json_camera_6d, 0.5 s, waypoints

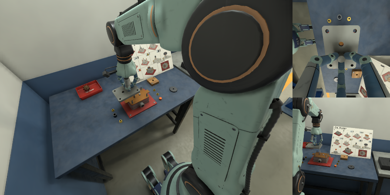R -90 -55 553, -1 66 75, -6 -75 66, 15, tips 0 -16 146, 14 8 146, -12 7 146. Camera 554, 0 -65 -76
{"arm": {"position": [-0.090, -0.055, 0.553], "rotation": [-0.998, 0.041, -0.047, -0.061, -0.749, 0.660], "gripper": 0.015, "thumb": [0.000, -0.016, 0.146], "index": [0.014, 0.008, 0.146], "middle": [-0.012, 0.007, 0.146]}}

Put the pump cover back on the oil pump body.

{"arm": {"position": [-0.043, -0.078, 0.587], "rotation": [-0.999, 0.034, -0.042, -0.053, -0.755, 0.654], "gripper": 0.001, "thumb": [0.000, 0.002, 0.137], "index": [-0.007, -0.004, 0.132], "middle": [0.007, -0.005, 0.134]}}
